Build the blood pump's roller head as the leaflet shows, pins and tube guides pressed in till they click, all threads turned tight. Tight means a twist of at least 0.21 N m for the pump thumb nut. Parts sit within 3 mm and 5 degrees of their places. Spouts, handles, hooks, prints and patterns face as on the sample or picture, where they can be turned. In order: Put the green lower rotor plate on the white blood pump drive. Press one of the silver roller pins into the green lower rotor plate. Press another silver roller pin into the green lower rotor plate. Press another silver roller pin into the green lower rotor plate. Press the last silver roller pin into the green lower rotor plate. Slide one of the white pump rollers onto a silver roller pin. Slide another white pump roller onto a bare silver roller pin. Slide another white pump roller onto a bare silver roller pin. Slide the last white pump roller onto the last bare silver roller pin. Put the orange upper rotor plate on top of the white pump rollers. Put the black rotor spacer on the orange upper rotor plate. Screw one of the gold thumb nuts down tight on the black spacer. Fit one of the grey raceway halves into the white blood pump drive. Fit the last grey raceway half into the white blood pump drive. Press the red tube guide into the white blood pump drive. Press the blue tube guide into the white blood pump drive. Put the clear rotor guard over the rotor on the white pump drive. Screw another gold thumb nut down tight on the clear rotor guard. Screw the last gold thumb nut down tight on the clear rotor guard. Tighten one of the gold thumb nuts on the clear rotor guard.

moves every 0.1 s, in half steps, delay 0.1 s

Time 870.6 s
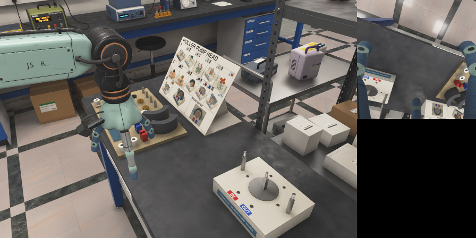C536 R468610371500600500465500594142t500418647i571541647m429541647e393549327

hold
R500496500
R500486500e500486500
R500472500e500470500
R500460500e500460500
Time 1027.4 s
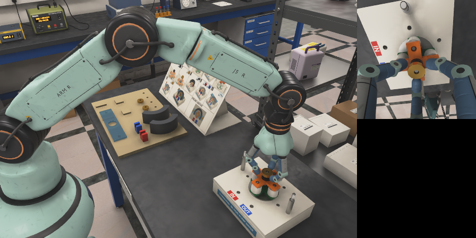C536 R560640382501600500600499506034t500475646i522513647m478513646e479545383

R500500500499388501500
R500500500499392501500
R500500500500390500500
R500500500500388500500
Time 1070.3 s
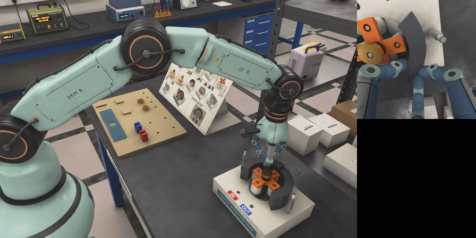C536 R564645399499600499523501597014t500476646i506509642m493509642e483554391

R500508500
R499506501
R499504501
R500502500
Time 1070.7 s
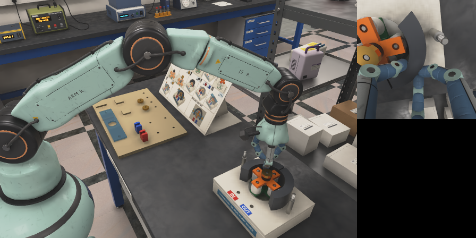C536 R564646399499600499523501597014t500476646i506509642m493508642e483554391

hold
hold
R500500500
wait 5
Rt500536478i496477490m505478491
Rt500519491i498488496m503489496
Rt500499500i501500500m499500500
Rt500497500i502501500m498501500
Rt500496500i504502500m496502500
hold
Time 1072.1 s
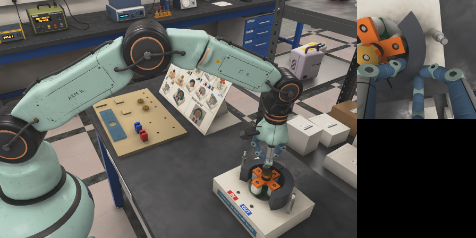C536 R564646399499600499523501597020t500473646i507510642m491510642e483554391

hold
Rt500501500i506502501m495502501
Rt500502500i510503502m492502502
Ri511502503m491502503
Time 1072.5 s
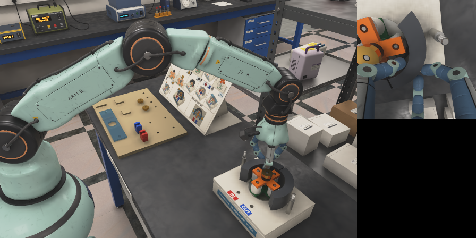C536 R564646399499600499523501597027t500472646i514512643m485512643e483554391

R500498500m493502503
R499484501
R496462502
R479448511500498500500m499500500
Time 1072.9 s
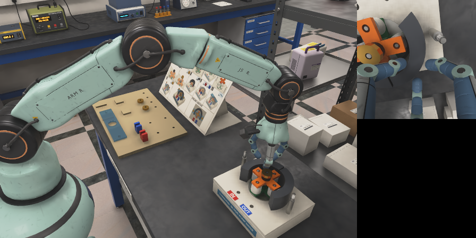C536 R563642400499600499523501597035t500473646i521513646m479514646e482552391

R456444524i501500500m499500500
R432458538500492500500i502500501m498500501
R414480546500484500500i501500501m499499501
R408500549500480500500t500503499i497498499m504497498
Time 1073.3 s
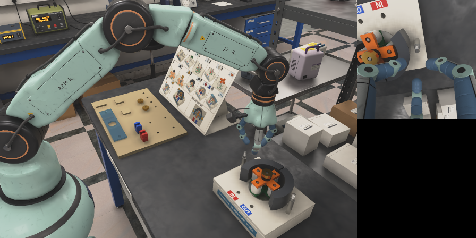C536 R550634407500600499516501599037t500473646i523513646m477513647e471538395

R410510547501480501500t500513495i483490492m517490491
R408516549500480503500t500505499i493496498m508496497
R410518547500478503500t500513495i483490491m517490491
R411520549501478501500t500500501i500500501m499500502
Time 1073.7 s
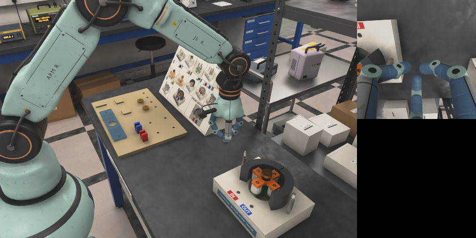C536 R529637418499600499500501600012t500482643i511506642m490506641e459528399

R411520549501480501500t500494503i509505504m490506505
R410520547500480500500i513508507m487508507
R411518546500480500500
R410518547501478501500
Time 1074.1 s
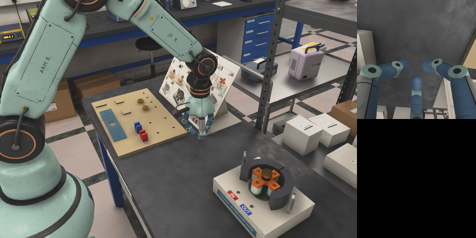C536 R510641428500600499485501599029t500477646i519511646m481511646e449522403

R410520550501478501500
R411520549501480501500
R411520546501480501500
R410522547501480501500
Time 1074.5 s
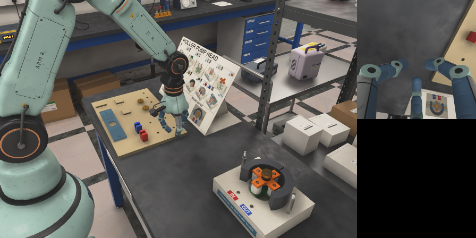C536 R490646439500600500469500595031t500476646i520512647m480512647e441519407

R411522549501480501500
R411524549500480500500
R418526544500480500500
R431528537501486501500
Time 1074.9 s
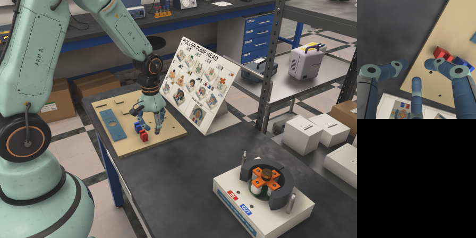C536 R470651450501600499454501589031t500476646i520512647m480512647e435519413

R451528526
R472520515
R489510506
hold
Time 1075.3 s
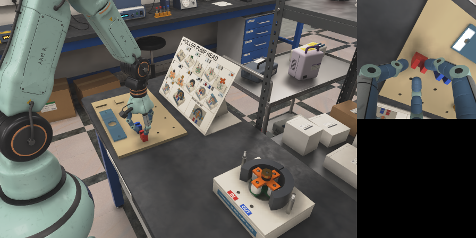C536 R463656453500600500452500588031t500476646i520512647m480512647e434520416

hold
R501500499
R503512500
R503522500t500504500i495497500m504497500
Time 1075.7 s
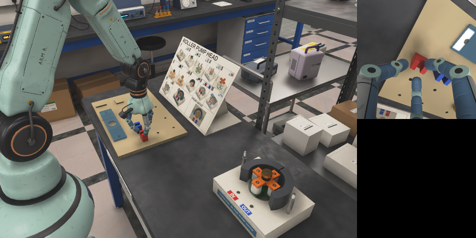C536 R463657453500600500452500588031t500476646i520512647m480512647e435521417

R503526500
R501522499t500504500m504497500
R501514499t500504500i495497500m505498500
Rt500504500i495497500m505498500
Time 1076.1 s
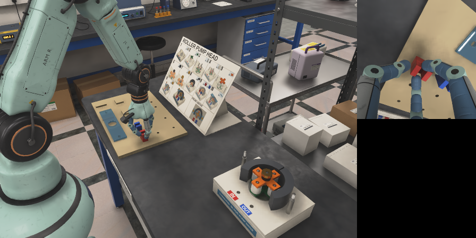C536 R464661453500600500452500588020t500481646i515509647m484509647e437523420

R500500500t500504500i497498500m502499500
Rt500504500i500500499m500500499
Rt500504500
Rt500505500
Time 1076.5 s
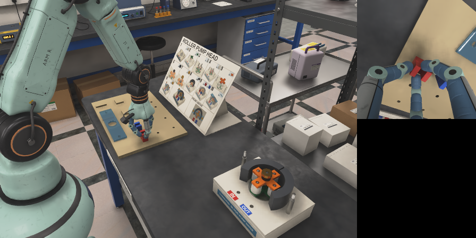C536 R464661453500600500452500588017t500486647i515509647m485508647e437523420

Rt500504498i490494496m509495497
Rt500513492i477487487m522487488
R500496500t500522485i468481475m531481476
R504478496t500525483i468481474m532482474
